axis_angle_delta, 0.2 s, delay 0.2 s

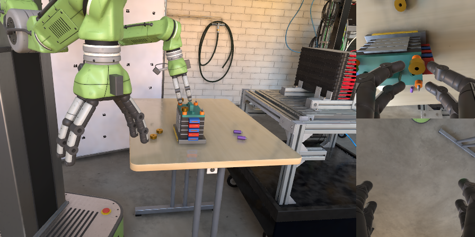R 410 -423 885, 0 0 -100, 61 79 0, 126, tips 18 -74 147, 18 74 147, -18 74 147, -18 -74 147. L 479 138 839, 28 5 -96, -20 98 0, 33, tips 19 24 147, 18 -24 147, -18 -24 147, -18 24 147. Base. Camera 606 -847 1099, -14 93 -33, 98 17 5

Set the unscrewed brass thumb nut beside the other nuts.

left position: -0.4 -1.4 0.0; rotation: 0.00 0.00 -1.00 57.1; thumb: 0.0 0.0 0.0; index: 0.0 -0.1 0.0; middle: 0.0 0.0 0.0; ring: 0.0 0.0 0.0
base: 0.0 0.0 0.0
